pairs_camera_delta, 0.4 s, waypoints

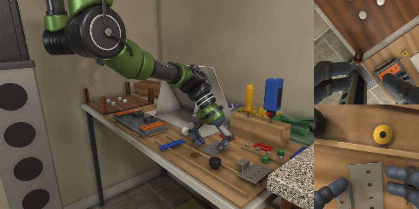R 175 143 704, 6 96 27, -75 -13 65, 47, tips 0 -32 130, 12 32 131, -12 32 131. L -269 -212 1150, 4 96 27, 99 -1 -12, 40, tips 0 29 129, 12 -28 131, -12 -28 131. Base. Camera 366, -5 -96 -28

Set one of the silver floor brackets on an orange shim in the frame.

R: position x=+1 y=+19 z=+5 rotation rx=+0.0 ry=+0.1 rz=+0.0 grip=-1 thumb thumb_x=+0 thumb_y=+0 thumb_z=+0 index index_x=+0 index_y=+0 index_z=+0 middle middle_x=+0 middle_y=+0 middle_z=+0 | L: position x=+0 y=+0 z=+0 grip=-1 thumb thumb_x=+0 thumb_y=+0 thumb_z=+0 index index_x=+0 index_y=+0 index_z=+0 middle middle_x=+0 middle_y=+0 middle_z=+0 | base forward=+0 left=+0 turn_left=+0.0
